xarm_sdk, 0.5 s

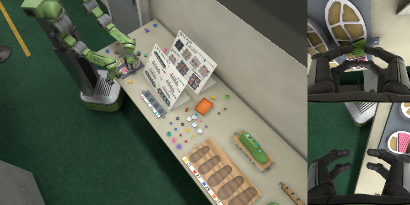R 387 -317 68, -17 11 -98, 52 86 0, 36, tips 18 -27 131, 18 26 131, -18 26 130, -18 -26 131. L 475 -165 40, -17 -10 -98, 55 -84 -1, 23, tips 18 18 131, 18 -20 131, -18 -6 130, -18 6 130. Base. Camera 996 -1274 1593, -15 46 -88, 98 17 -8
right.set_servo_cartesian([387.5, -316.8, 67.7, 179.8, -11.6, 148.9])
right.set_gripper_position(244)
right.move_thumb(18.4, -26.5, 131.0)
right.move_index(18.4, 25.7, 130.8)
right.move_middle(-18.4, 26.2, 130.3)
right.move_ring(-18.4, -26.1, 130.7)
left.set_servo_cartesian([474.7, -164.9, 40.4, -179.7, 11.3, 33.1])
left.set_gripper_position(152)
left.move_thumb(18.3, 18.3, 131.2)
left.move_index(18.4, -20.3, 130.9)
left.move_middle(-18.4, -6.2, 130.4)
left.move_ring(-18.4, 6.4, 130.5)
base.move(0.0, 0.0, 0.0)

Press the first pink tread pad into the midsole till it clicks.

right.set_servo_cartesian([387.6, -316.6, 67.7, 179.8, -11.6, 148.9])
right.set_gripper_position(242)
right.move_thumb(18.4, -25.8, 131.8)
right.move_index(18.4, 25.4, 130.8)
right.move_middle(-18.4, 25.8, 131.0)
left.set_servo_cartesian([475.1, -163.8, 36.4, -179.7, 11.3, 32.6])
left.set_gripper_position(53)
left.move_thumb(18.3, 15.1, 129.7)
left.move_index(18.4, -16.0, 129.2)
left.move_middle(-18.4, -3.9, 129.0)
left.move_ring(-18.4, 3.5, 129.1)
base.move(0.1, 0.0, 0.0)
